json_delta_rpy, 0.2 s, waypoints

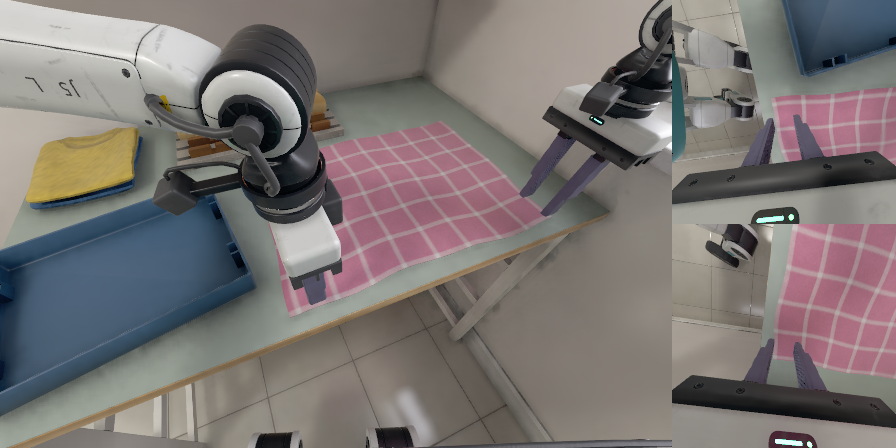R 475 -366 49, 1 3 -100, 94 34 2, 36. L 334 24 49, 4 -4 -100, 94 34 3, 36. Base. Head -2 50. Camera 147 -3 390, 64 -2 -77, -4 -100 0

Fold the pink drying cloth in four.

{"right": {"position": {"x": -2.1, "y": -1.9, "z": -6.0}, "rotation": {"roll": 0.0, "pitch": -0.1, "yaw": 0.1}}, "left": {"position": {"x": -1.0, "y": 1.0, "z": -7.0}}}
